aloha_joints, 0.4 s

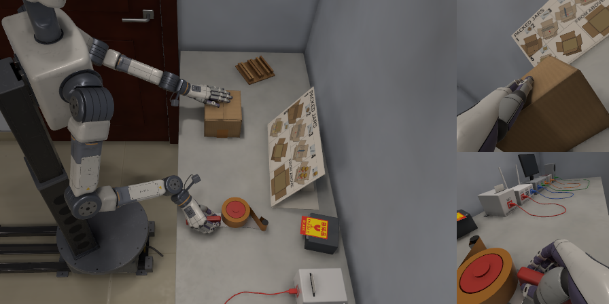R joints -25 13 5 95 -46 -57 150, 347 -474 30, 66 -23 -71, -32 -95 0, 16, tips 17 30 124, 21 62 125, 4 60 125, -12 57 120, -26 53 107. L joints 28 16 -58 71 -4 -22 42, 596 -8 68, 33 -19 -92, -80 47 -38, 30, tips 55 -104 74, 27 -144 96, 4 -154 101, -18 -145 97, -40 -123 85. Torso joints 889. Base. Camera -99 -1089 1550, 35 46 -81, 85 -53 7
[0.485, 0.274, -1.020, 1.240, -0.065, -0.377, 0.728, 0.32, 0.055, -0.104, 0.074, 0.027, -0.144, 0.096, 0.004, -0.154, 0.101, -0.018, -0.145, 0.097, -0.040, -0.123, 0.085, -0.435, 0.226, 0.084, 1.654, -0.803, -0.991, 2.613, 0.17, 0.017, 0.030, 0.124, 0.021, 0.062, 0.125, 0.004, 0.060, 0.125, -0.012, 0.057, 0.120, -0.026, 0.053, 0.107, 0.889, 0.000, 0.000, 0.000]

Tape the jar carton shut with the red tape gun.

[0.520, 0.276, -1.068, 1.213, 0.004, -0.403, 0.717, 0.16, 0.056, -0.104, 0.074, 0.026, -0.142, 0.099, 0.005, -0.142, 0.113, -0.019, -0.142, 0.100, -0.041, -0.127, 0.077, -0.429, 0.227, 0.084, 1.651, -0.792, -0.997, 2.602, 0.01, 0.018, 0.064, 0.110, 0.020, 0.046, 0.119, 0.004, 0.052, 0.121, -0.012, 0.050, 0.116, -0.024, 0.053, 0.107, 0.888, 0.000, 0.000, 0.000]
